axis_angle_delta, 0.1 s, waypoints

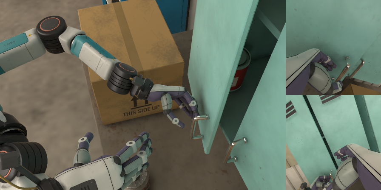R 173 -415 756, 81 44 -39, 55 -81 22, 93, tips 15 -10 122, 21 103 119, 4 105 123, -13 105 119, -28 101 98. L 417 -416 538, -22 -87 -43, -97 25 0, 38, tips 15 -22 122, 21 -74 123, 4 -74 123, -12 -75 120, -27 -76 107. Camera 32 -644 1231, 42 44 -80, 69 -72 -4

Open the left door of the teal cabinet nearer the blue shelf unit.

right position: 0.0 0.0 0.0
left position: -0.1 -0.3 -0.1; rotation: -0.57 -0.07 0.82 0.1; gripper: 3.8; thumb: 0.0 -0.1 0.0; index: 0.0 0.3 0.0; middle: 0.0 0.1 0.0; ring: 0.0 0.2 0.0; little: 0.0 0.0 0.0
